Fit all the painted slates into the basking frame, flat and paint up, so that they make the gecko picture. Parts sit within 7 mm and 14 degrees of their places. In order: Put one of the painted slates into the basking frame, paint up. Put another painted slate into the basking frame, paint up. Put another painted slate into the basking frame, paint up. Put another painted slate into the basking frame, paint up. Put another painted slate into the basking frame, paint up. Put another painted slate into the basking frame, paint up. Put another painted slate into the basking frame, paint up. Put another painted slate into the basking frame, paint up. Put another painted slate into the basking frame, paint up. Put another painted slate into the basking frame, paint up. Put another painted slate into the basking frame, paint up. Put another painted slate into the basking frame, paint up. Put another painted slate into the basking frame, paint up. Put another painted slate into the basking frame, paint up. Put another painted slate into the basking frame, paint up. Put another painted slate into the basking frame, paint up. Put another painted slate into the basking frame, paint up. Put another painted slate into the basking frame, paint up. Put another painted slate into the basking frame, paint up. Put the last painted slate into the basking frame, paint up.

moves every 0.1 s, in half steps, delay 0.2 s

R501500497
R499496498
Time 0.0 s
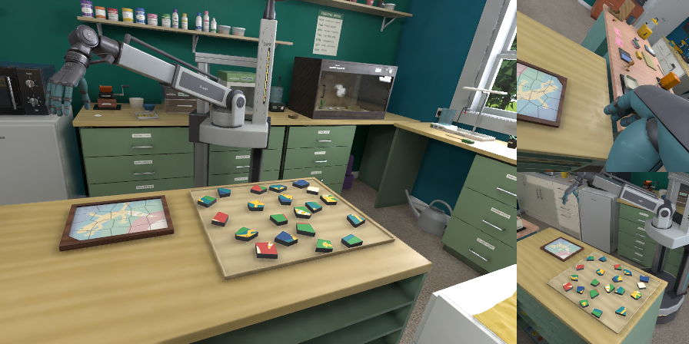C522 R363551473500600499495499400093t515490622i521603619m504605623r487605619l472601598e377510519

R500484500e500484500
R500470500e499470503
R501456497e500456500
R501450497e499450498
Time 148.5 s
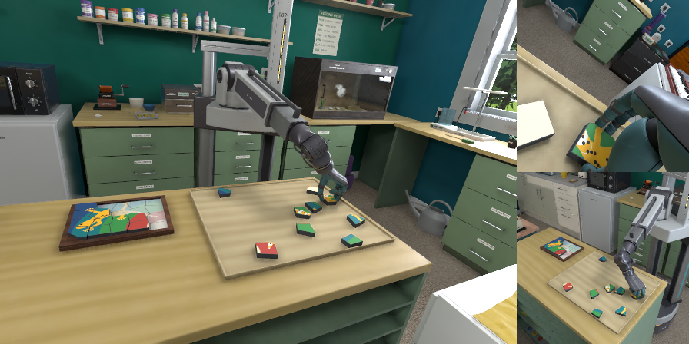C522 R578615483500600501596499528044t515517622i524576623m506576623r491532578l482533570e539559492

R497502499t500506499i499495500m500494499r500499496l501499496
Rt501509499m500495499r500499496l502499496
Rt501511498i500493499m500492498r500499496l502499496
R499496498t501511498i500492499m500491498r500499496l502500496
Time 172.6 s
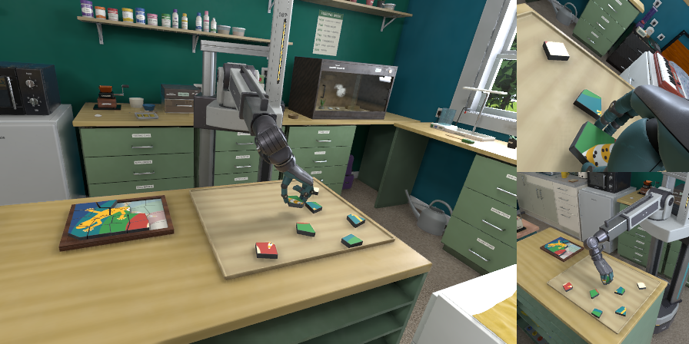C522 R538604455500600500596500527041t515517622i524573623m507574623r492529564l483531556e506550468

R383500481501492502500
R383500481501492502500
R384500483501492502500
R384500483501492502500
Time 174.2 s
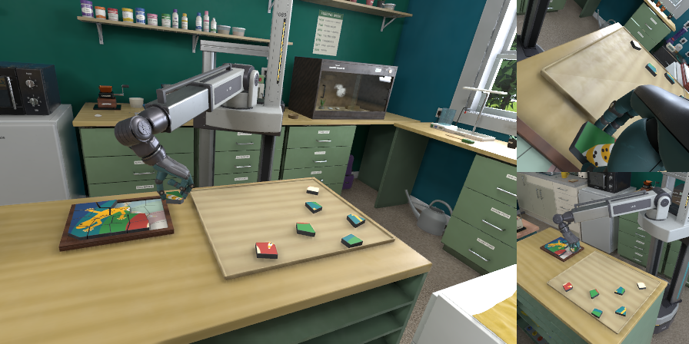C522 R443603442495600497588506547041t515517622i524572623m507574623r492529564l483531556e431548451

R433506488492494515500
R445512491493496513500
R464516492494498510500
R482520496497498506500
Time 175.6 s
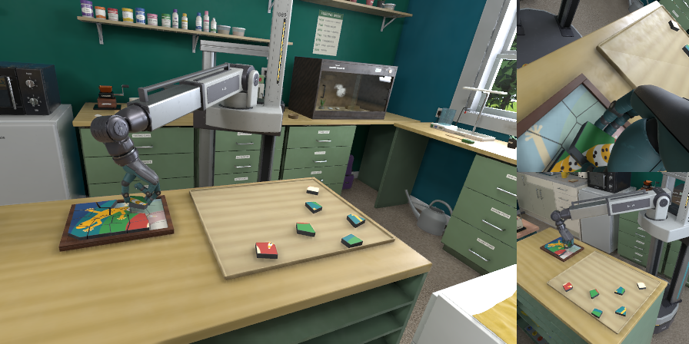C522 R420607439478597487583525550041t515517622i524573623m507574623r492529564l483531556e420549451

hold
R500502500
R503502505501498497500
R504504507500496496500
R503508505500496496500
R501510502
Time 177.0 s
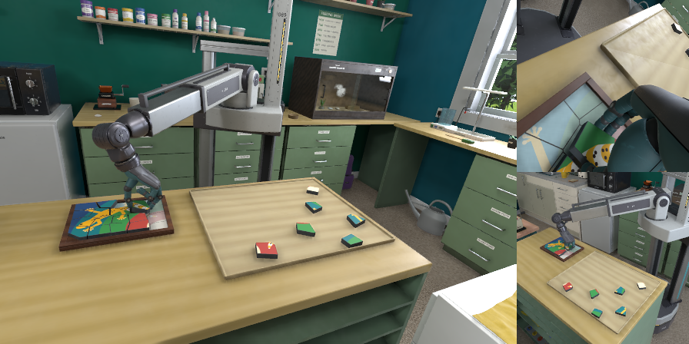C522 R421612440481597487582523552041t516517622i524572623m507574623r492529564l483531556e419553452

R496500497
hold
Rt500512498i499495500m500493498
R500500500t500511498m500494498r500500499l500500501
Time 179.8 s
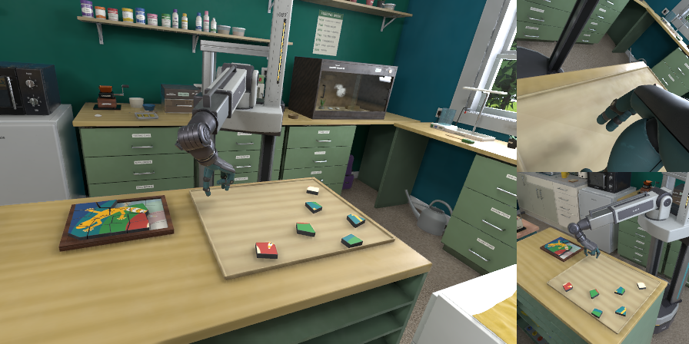C522 R478606464499600499565501576058t515511622i524584623m506584623r492531578l482532570e466551465

R608500544502486499500
R608500544500484500500
R605500544499484498500
R605500544501486497500
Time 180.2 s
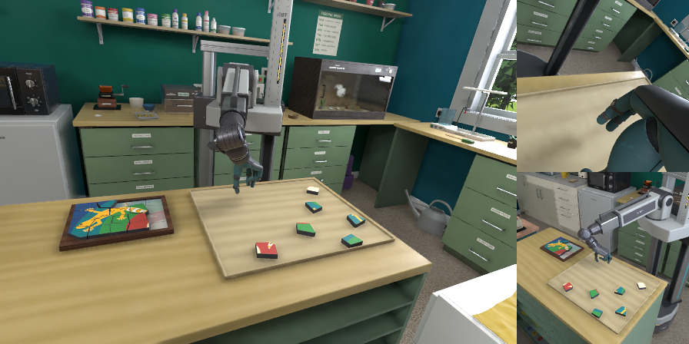C522 R501606473499600500556500583058t515511622i524584623m506584623r492531578l482532570e487551473

R605500544501486497500
R608500544501486497500
R605500544501486497500
R605500544501484497500
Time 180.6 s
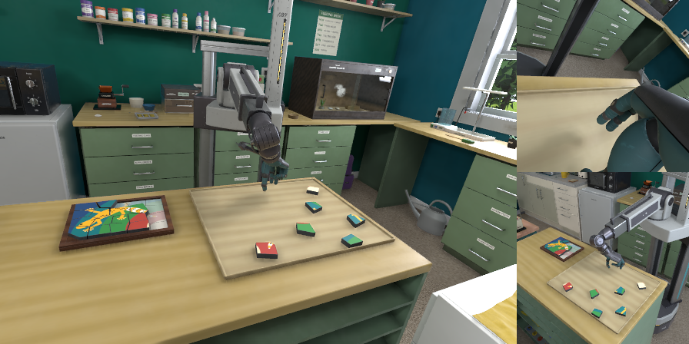C522 R523606482499600500547501588058t515511622i524584623m506584623r492531578l482532570e508551480

R601500541501486497500
R595500538499488498500
R584500534499488498500
R574502528502490499500
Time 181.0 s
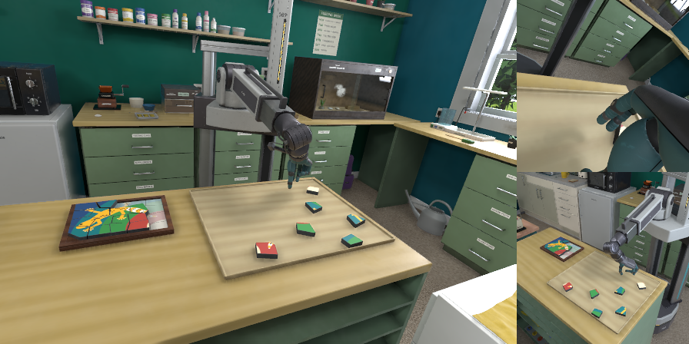C522 R545606492499600500537501593058t515511622i524584623m506584623r492531578l482532570e528551487

R560506522502492499500
R549512519501494497500
R529518512501496497500
R514520504
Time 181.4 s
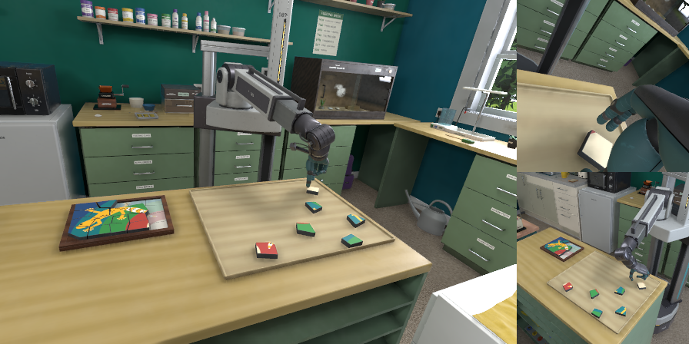C522 R561606498499600500529501596058t515511622i524584623m506584623r492531578l482532570e543551491

R502514499
R499506498
hold
hold
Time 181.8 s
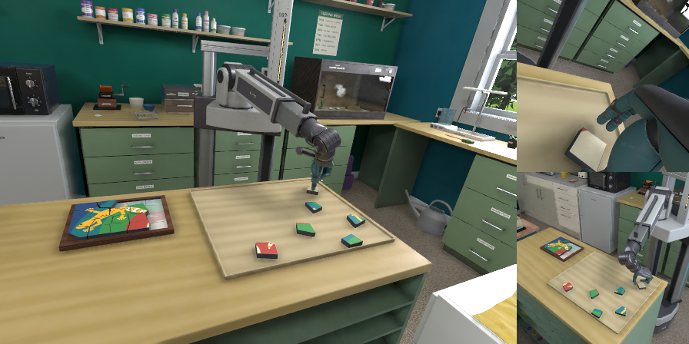C522 R566610500500600500528500596058t515511622i524584623m506584623r492531578l482532570e547555492

hold
hold
hold
R496498497
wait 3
R500516500t500503500i500498500m500497500
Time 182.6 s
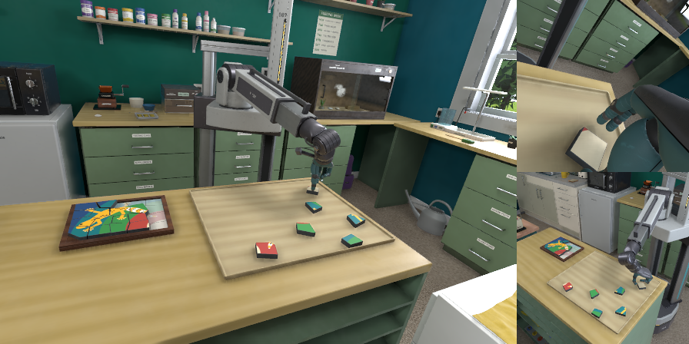C522 R565610500500600500528500596058t515511622i524584623m506584623r492531578l482532570e547555492

R500530504499500498500t500506500i500495500m500494500
R499528503t500509500i500492500m500491500
R498518501t500510500i500490500m500489500
R499510498i500496500m500494500
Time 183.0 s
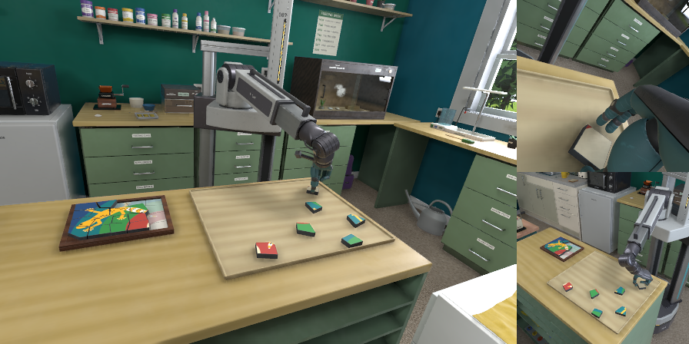C522 R566614501500600500528500596050t515515622i524580623m506580623r492531578l482532570e547557493

Rt500505500i500496500m500496500
Rt500495500
Rt500500499i500495500m500495499r500500497l501500499
Rt500506498i499494499m500493498r500499496l501499496
Rt501510497m500495498r500499496l502499496
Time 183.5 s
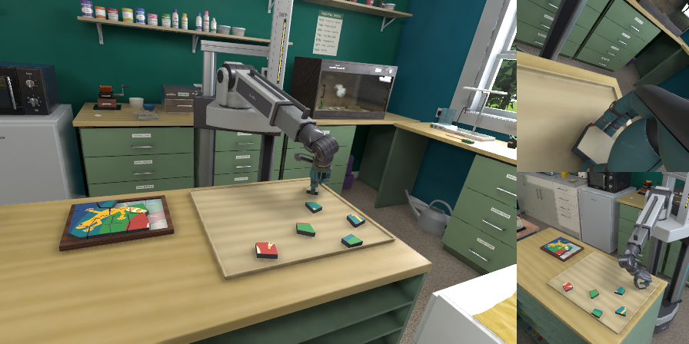C522 R566616501501600499528500596039t515520622i524574623m506573624r492531578l482532570e547559493

Rt501514497i500493499m500492498r500499496l502499496
R497496499r500499496l501500496
R498474496r500499496l501499496
R499452494501504502500t500512498r500499496l501499496
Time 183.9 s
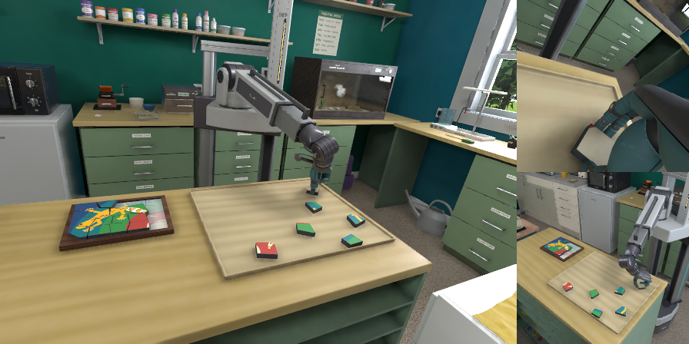C522 R566616501500600499528500596036t516519621i524571623m506571623r492530574l483531565e547559493

R494446485501516502500r500499496l501500496
R489452479500530500500i499494499r500499496
R484472475500538500500t501513497r500499496
R483488473500540500500r500500496l500500498
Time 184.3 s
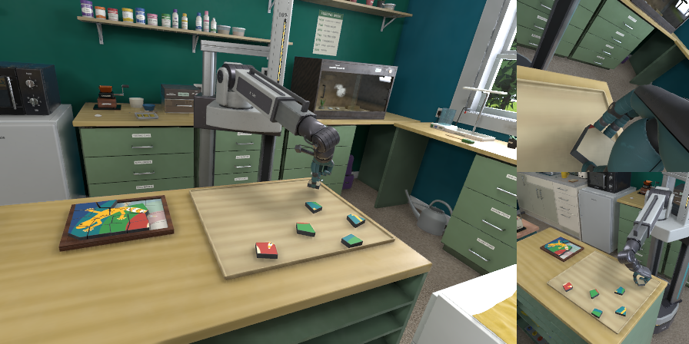C522 R565607499500600500535500594036t515519622i524570623m506570623r492529569l484530560e546553492

R482498471500540500500
R482500471500540500500
R481500469500540500500t501512498r499500497l500501500
R481500469499540498500
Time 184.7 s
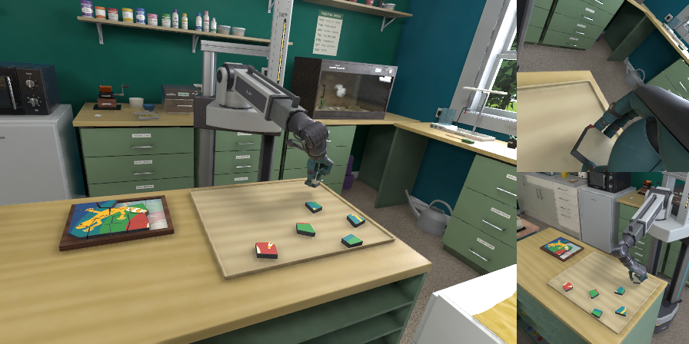C522 R562605494499600500560500580036t515519622i524570623m506570623r492529566l484530557e537550491

R479500470499540498500
R478500471500540500500t502513497
R479498468498540501500
R478498467498542501500
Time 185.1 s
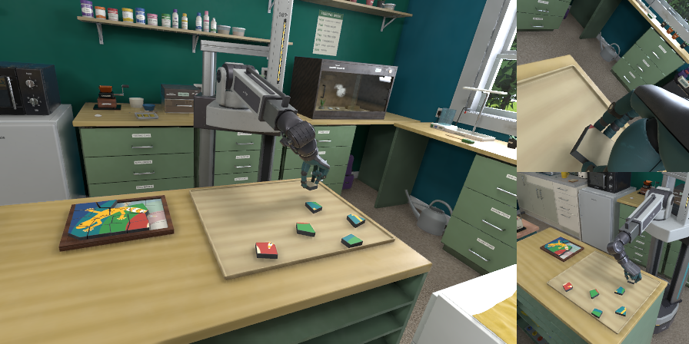C522 R558605487500600500581500559037t515519622i524570623m506570623r492528564l483531556e528550490

R478500467500540500500
R476500468500540500500
R476500468498540501500
R474498469498540501500
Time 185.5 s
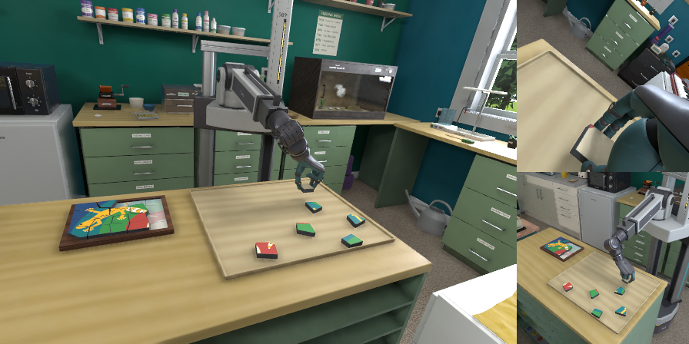C522 R554605481500600501594500533036t516519622i524570623m506570623r492528564l483531556e520550491

R473500467499540498500
R472500465499540498500t500512497
R470500466498540501500
R471498468498540501500
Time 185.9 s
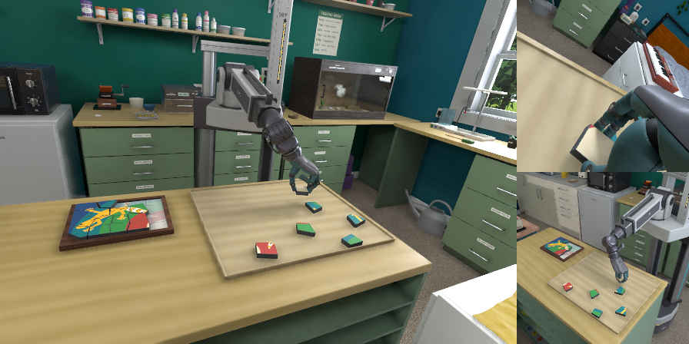C522 R549605474500600500600500504036t516519622i524570623m506570623r492528564l483531556e514550492

R469498467500540500500
R468500465500540500500
R468500465498540501500
R467498468498540501500
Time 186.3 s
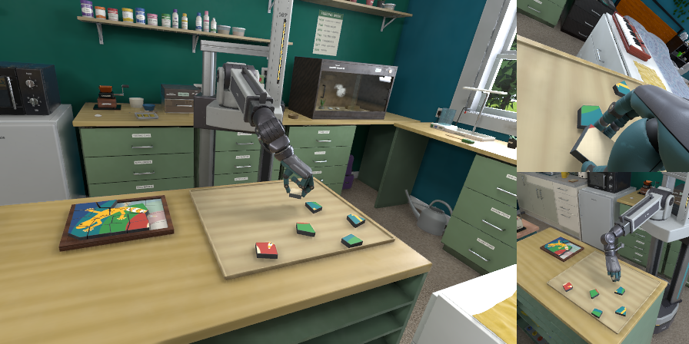C522 R543605467500600501597500475036t516519621i524570623m506570623r492528564l483531556e508549494

R465498469498540501500
R465500469500540500500
R464500467500542500500
R462500468498540501500
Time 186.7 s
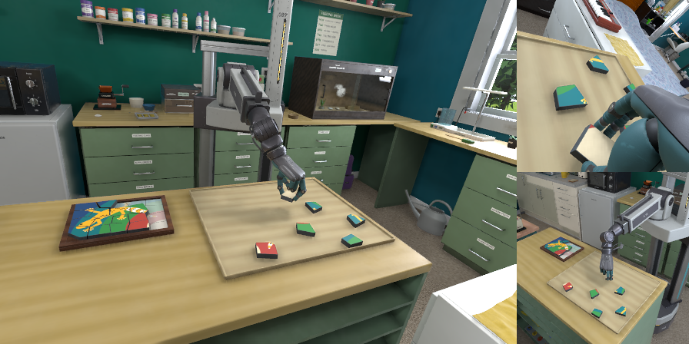C522 R536605461500600500586500448036t516519621i524570623m506570623r492528564l483531556e504549495

R462498468498540501500
R461498469500540500500
R461500469501540502500
R460500472499540503500
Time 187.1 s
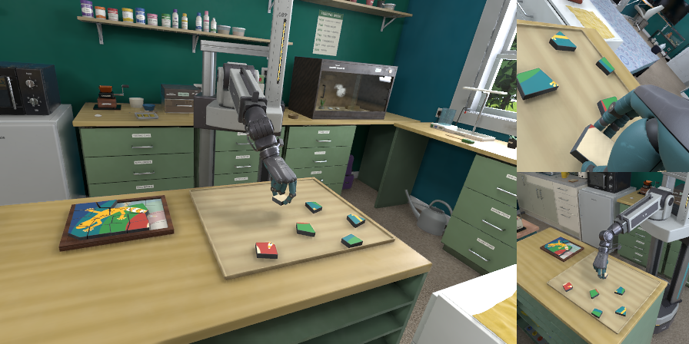C522 R528605454500600500567500426036t516519621i524570623m506570623r492528564l483531556e501549496

R460500472498540501500
R460498472498542501500
R458500473500542500500
R458500473501540502500
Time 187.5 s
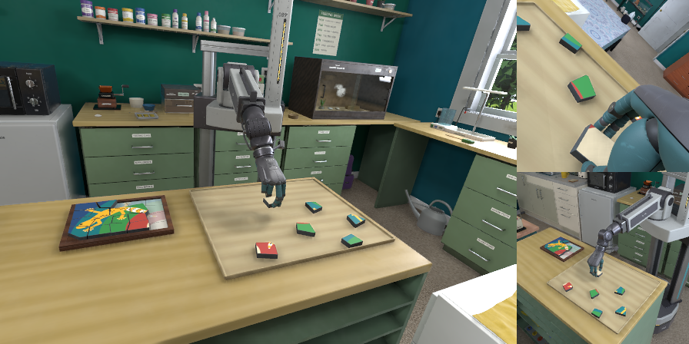C522 R520605449501600500543500410036t516519621i524570623m506570623r492528564l483531556e500549496

R457500475499540503500
R457498475499540503500
R458498477498540501500
R456500478500540500500
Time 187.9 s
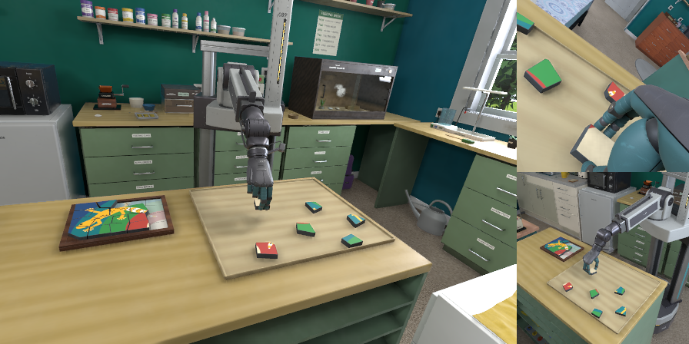C522 R512605443500600500514500401036t516519621i524570623m506570623r492528564l483531556e499549494

R456500478501540502500
R456500478501540502500
R456500481501542502500
R454500482501542502500
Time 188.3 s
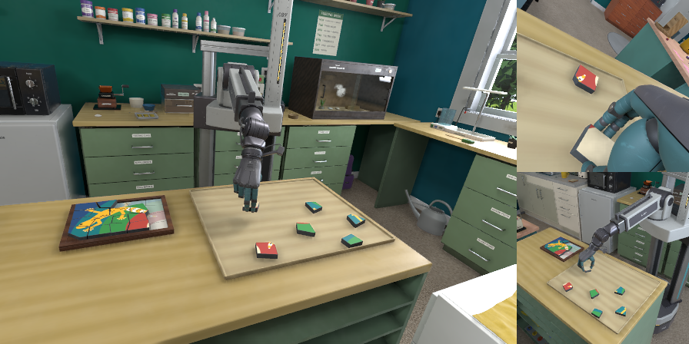C522 R503604439501600500486500401036t516519621i524570623m506570623r492528564l483531556e498549491

R456500481499540503500
R457500482499540503500
R457500484500540500500
R457500484500540500500
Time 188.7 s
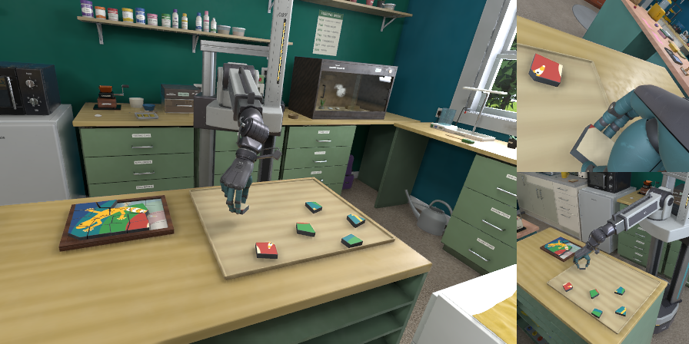C522 R494604435500600500457500410036t516519621i524570623m506570623r492528564l483531556e498549487

R457500484500540500500
R457500487501540502500
R458500489501540502500
R459500488501542502500
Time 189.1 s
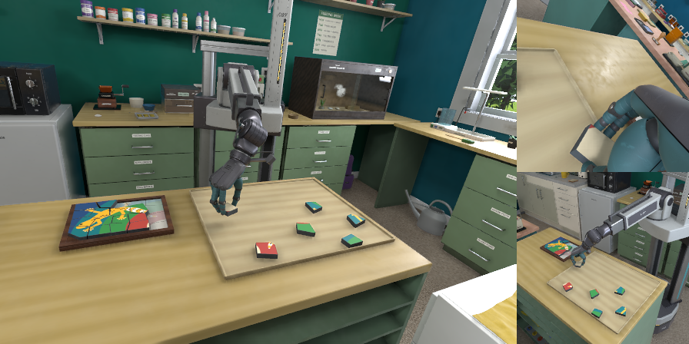C522 R485605432501600500433500426036t516519621i524570623m506570623r492528564l483531556e497550481

R459500488500542500500
R459500488500540500500
R460500489501540502500
R461500491501540502500
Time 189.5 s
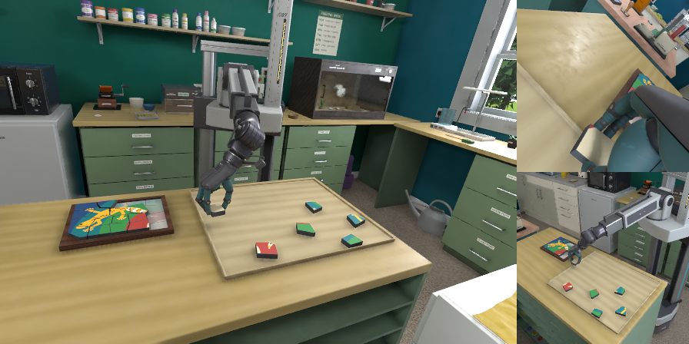C522 R477605430501600500414501449036t516519621i524570623m506570623r492528564l483531556e495550473

R461500491500540500500
R461500491500540500500
R464500492501540502500
R464500492501540502500
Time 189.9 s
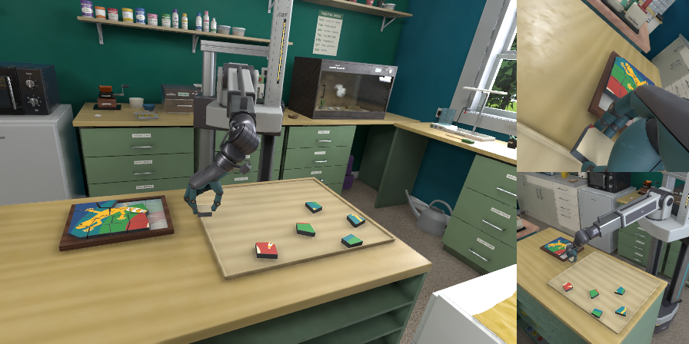C522 R469605428501600500403501476036t516519621i524570623m506570623r492528564l483531556e492550465

R464500492500540500500
R464500492500540500500
R465500494500540500500
R467498493500540500500
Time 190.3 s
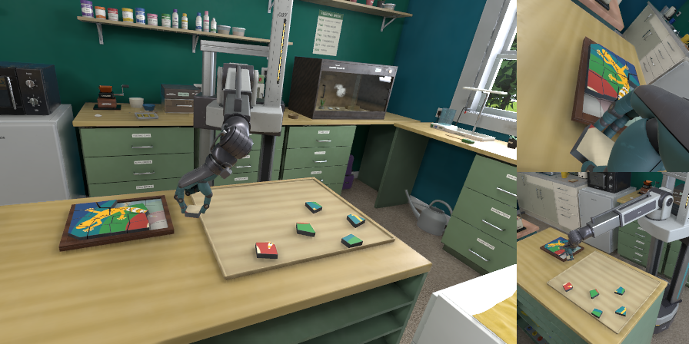C522 R461605427500600500400500505036t516519621i524570623m506570623r492528564l483531556e488551455

R468498492500540500500
R471500493501538502500
R481500494503524501500
R492500498
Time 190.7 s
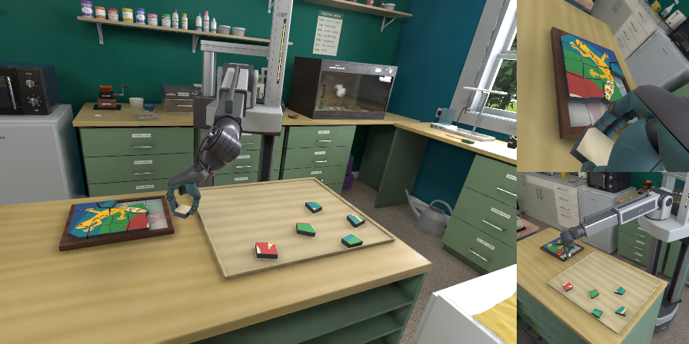C522 R455604426500600499406500534036t516519621i524570623m506570623r492528564l483531556e482551446

hold
hold
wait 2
R500500500
hold
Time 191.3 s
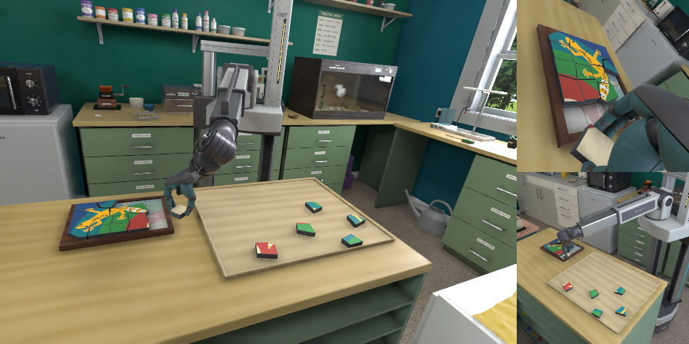C522 R453605425500600500408500540036t516519621i524570623m506570623r492528564l483531556e480551442

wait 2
R487500498500516500500
R475500495500532500500
R468500492500540500500
R471500493500542500500
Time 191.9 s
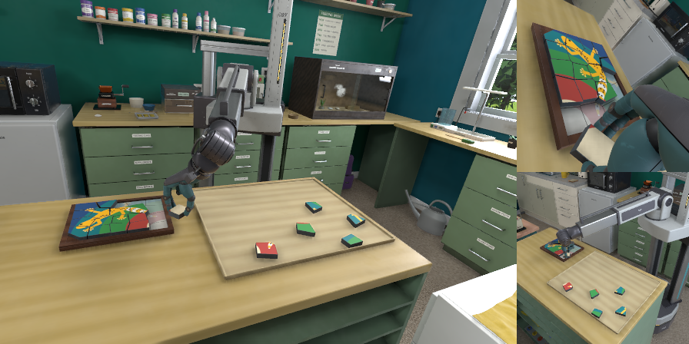C522 R452605425500600500412500547036t516519621i524570623m506570623r492528564l483531556e479551442

R473500492500542500500
R473500492500540500500
R473500492500540500500
R473500492500540500500
